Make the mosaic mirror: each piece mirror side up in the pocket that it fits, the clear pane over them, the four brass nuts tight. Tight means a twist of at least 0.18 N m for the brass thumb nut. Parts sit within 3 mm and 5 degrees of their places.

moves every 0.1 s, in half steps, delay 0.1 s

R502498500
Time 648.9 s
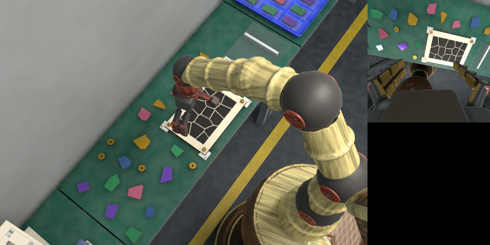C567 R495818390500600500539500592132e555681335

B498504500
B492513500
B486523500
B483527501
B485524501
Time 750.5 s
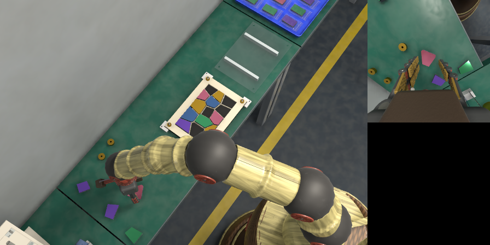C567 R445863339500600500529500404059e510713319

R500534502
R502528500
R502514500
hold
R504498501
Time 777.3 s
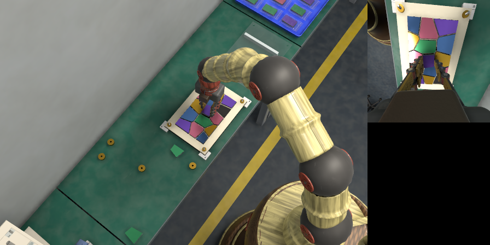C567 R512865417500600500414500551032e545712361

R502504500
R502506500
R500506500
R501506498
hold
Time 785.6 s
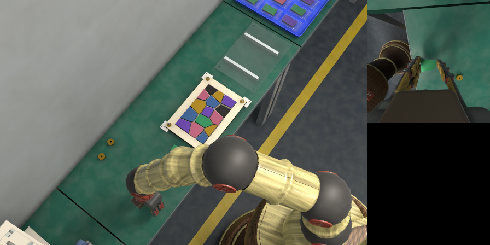C567 R463861329500600499421500562048e520705314

R581498612
R581498612
R581498612502498500500
R579498613
R578498611
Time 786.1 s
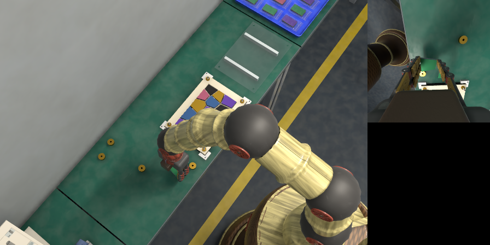C567 R482861356499600499421500562048e531703330

R580498610
R581496612
R579496613
R576498611
R578500609
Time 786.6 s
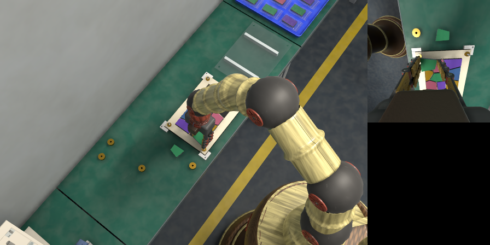C567 R505861389499600499421500561048e542704346

R572504602
R562512586
R547514565
R529510542
R515506521
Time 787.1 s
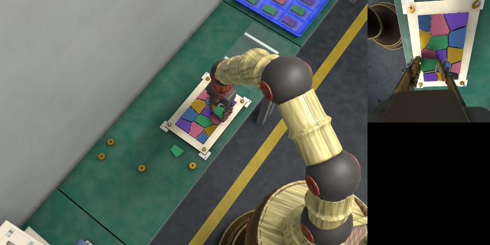C567 R522864414499600499421500561048e551709360

hold
hold
hold
hold
hold
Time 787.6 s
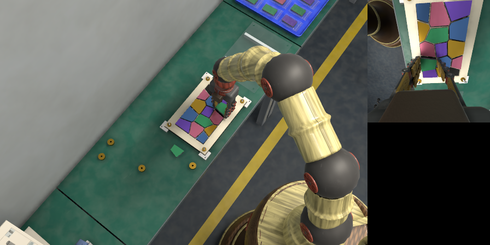C567 R524865417500600500421500561048e551710362

hold
R501496496
hold
R499496496
hold
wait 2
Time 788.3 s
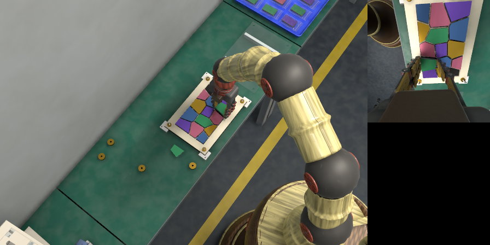C567 R524865417500600500421500561048e551710361

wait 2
R502500500
R502504500
R502506500
R500506498
R500504498
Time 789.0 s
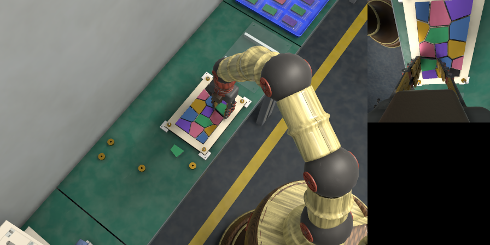C567 R524867417500600500421500561048e551711362

R501502498
hold
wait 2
R501496498500500500510
R500496498500500500508
hold
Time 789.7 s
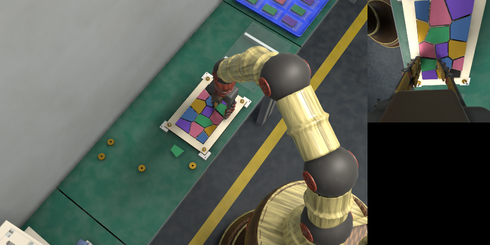C567 R524868417500600500421500561048e551712363

hold
hold
hold
R501488496
R496472493
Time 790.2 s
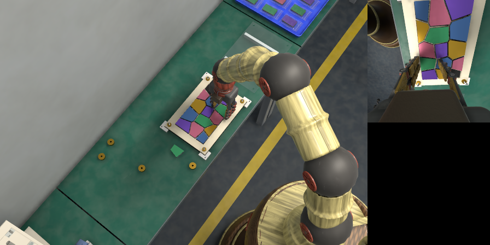C567 R524867417500600500421500561056e551712363

R473466474500502500500
R439476443500508500500
R414490418500512500500
R404496410500512500500
R402498411500512500500
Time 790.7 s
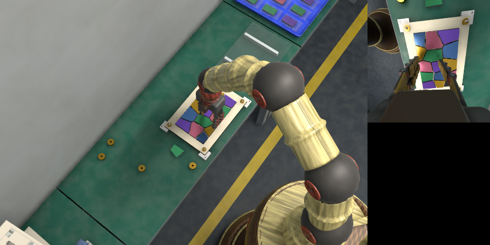C567 R510862404500600501425500566056e545708355

R402496411498512500500
R410496417499512502500
R423496428499510502500
R441496444499508502500
R460496464
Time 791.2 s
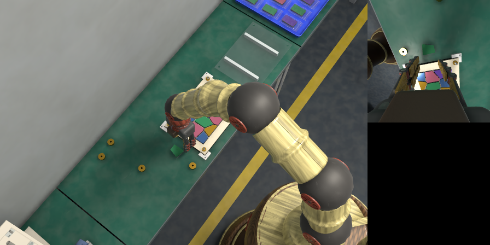C567 R487863384501600501432500573056e532707343

R481498482499502502500
R494498493
hold
hold
hold
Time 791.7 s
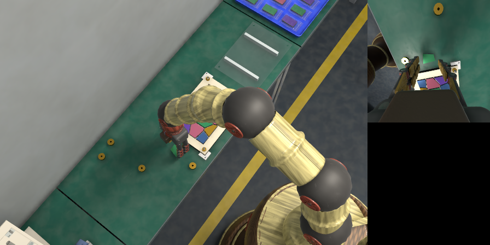C567 R482863379500600500433500575056e529708340

hold
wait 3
R502508500
R502520500
R502532500
R502534500
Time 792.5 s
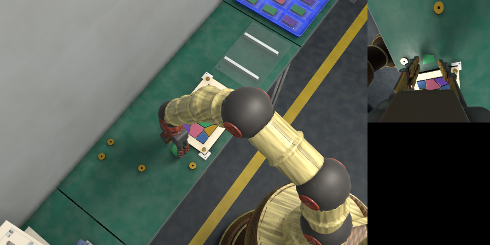C567 R482865379500600500433500575056e528709341

R502528500
R502516500
R501504498
hold
hold
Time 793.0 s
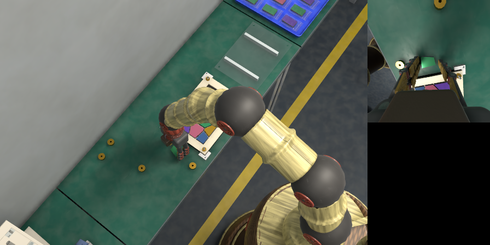C567 R482872380500600500433500575056e526714344

hold
R502498500500500500484
hold
R502496500
hold
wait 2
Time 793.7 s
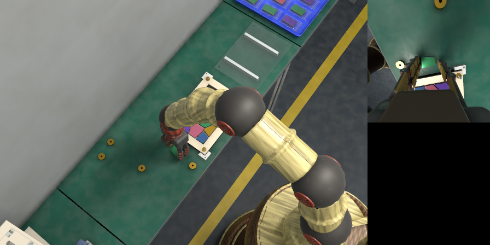C567 R482872379500600500433500575050e526714344

hold
hold
R502488500500500500496
R502474500
R509458512
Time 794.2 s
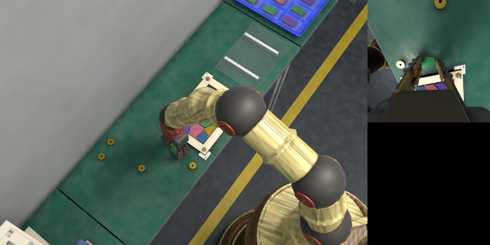C567 R482870380500600500433500575042e526713344

R521446534
R536454563500502500500
R549476591
R558496603
R559500607502502500500
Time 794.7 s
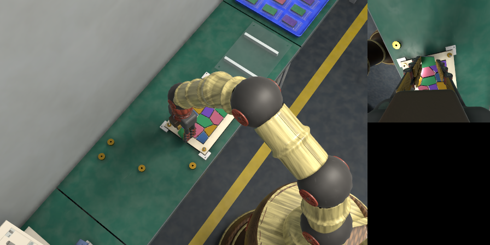C567 R490861395500600499434500575042e534708347

R559496607
R559494605502502500500
R558498603
R556500602502502500500
R549506591
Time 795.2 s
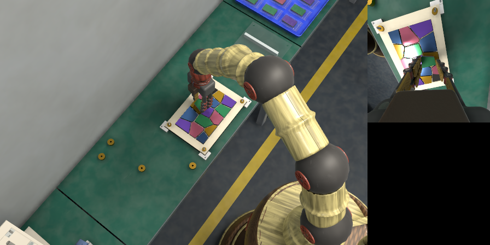C567 R506862424499600499435501576042e542714363

R541510574504502499500
R530512555
R520508532
R510502516
R503498503
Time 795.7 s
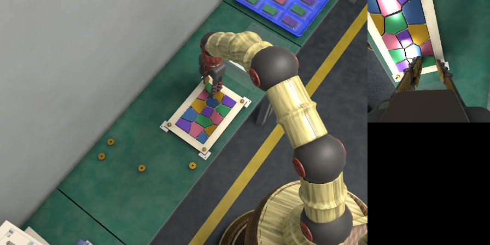C567 R514865440500600499436500577042e547721373

hold
hold
R501496498
hold
hold
hold
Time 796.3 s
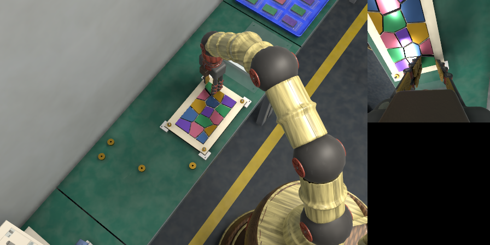C567 R515865441500600500436500577042e547721373

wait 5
R500502498
R500508498
R501508496
R501504498
R501500498
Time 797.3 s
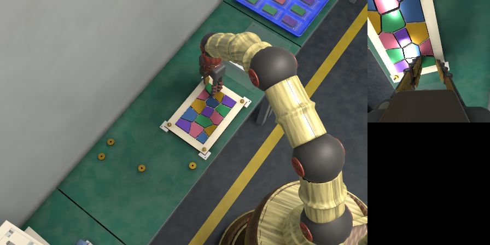C567 R515867441500600500436500577042e547722374

hold
hold
hold
R500496498500500500510
R500496498500500500508
hold
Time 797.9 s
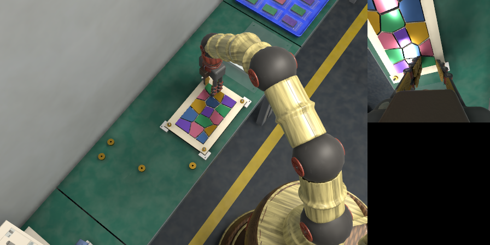C567 R515867441500600500436500577042e547723374

R501496498
hold
hold
R501488498
R501472498
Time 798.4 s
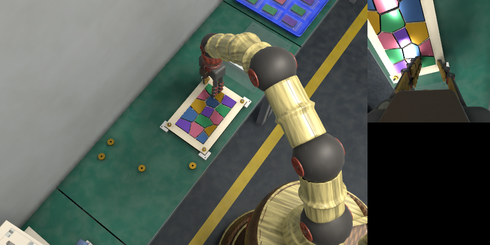C567 R515867441500600500436500577050e547723374

R513458495495512503500
R535450490482532511500
R552452487470552513500
R563464487463564515500
R564478484459570516500
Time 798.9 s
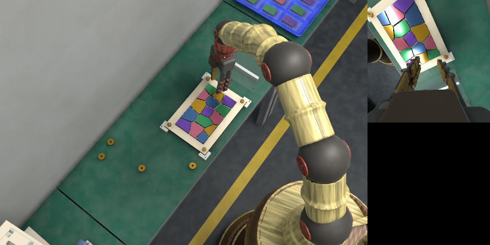C567 R522857439491599487459508591050e554718374

R563482487457572519500
R557482488460570520500
R551486492464568521500
R540488496470556520500
R528492497479538515500
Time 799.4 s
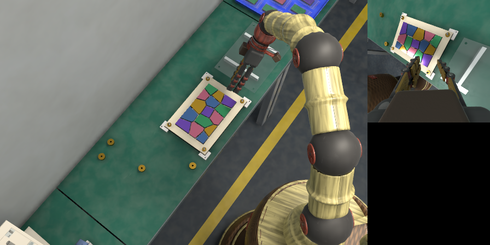C567 R536853437462587470511537592050e573721382

R516496498489520507500
hold
R501498496498500500500
hold
hold
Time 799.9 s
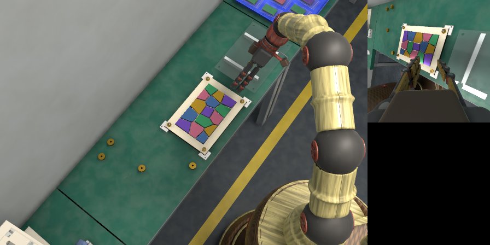C567 R540853437450581469525548584050e579723384

hold
hold
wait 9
R501494496
hold
R501496498
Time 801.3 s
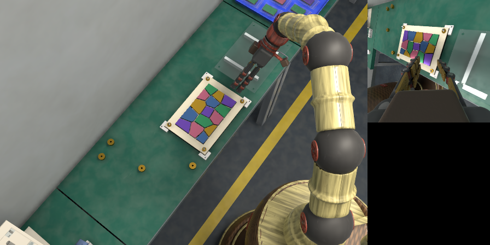C567 R540853437450581468525548584050e579723384

hold
hold
hold
R508496498497510505468
R517496502490524509500
R534498506480542517500
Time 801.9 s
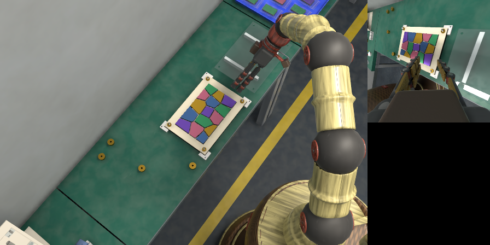C567 R541853437447579470528550582050e580723384

R546500510473558525500
R557504515469570532500
R563506522470574536500
R568506527472574538500
R573506530473574540500
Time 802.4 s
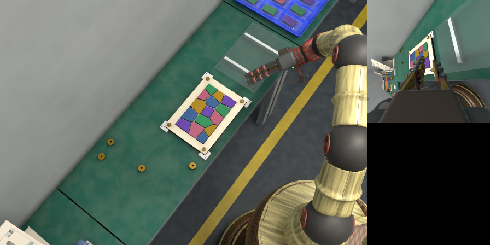C567 R555854442417556492548577542018e599730386

R582504532475576541500
R590508534479576542500
R596526530483574541500
R591546529489566538500
R564558526493550529500
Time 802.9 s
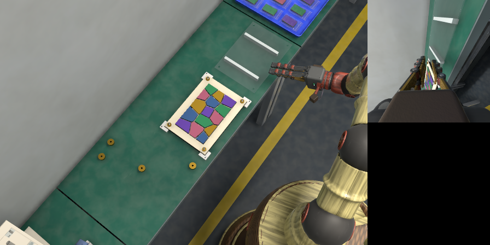C567 R578859451413526543527596496018e620743383

R530558523496534517500
R502544518500518508500
R490526511
R491508504
hold
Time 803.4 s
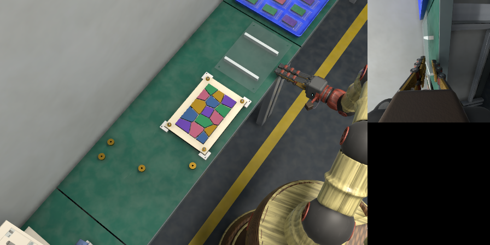C567 R583871456421517560513599490018e625759386

hold
R501498498
hold
Re503498512
hold
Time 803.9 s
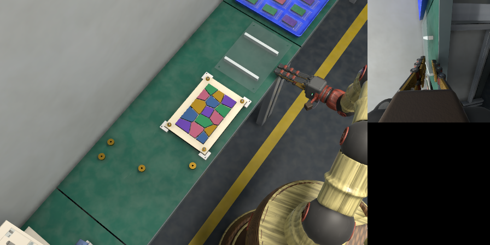C567 R583871456422517560514599490018e625760386

hold
R493496504500500500500
R484496510
R475496516
R470496520
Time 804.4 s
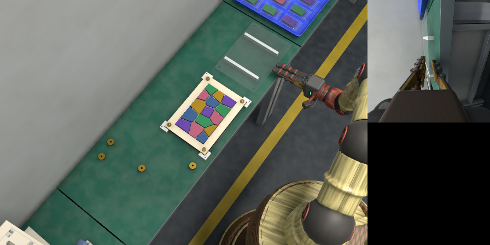C567 R581871458422517560514599490018e623759387

R477496516
R486496510
R495496503
hold
hold
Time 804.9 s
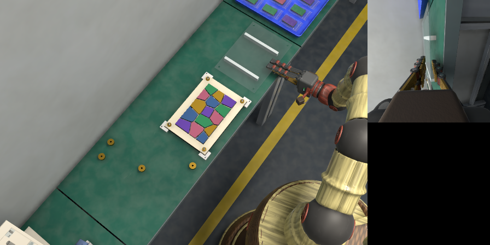C567 R576871461422517560514599490018e619760389

R501494498506500507482
R501494498512500516500
R501496498515500519500
R501494498514500517500
R499494496509500512500
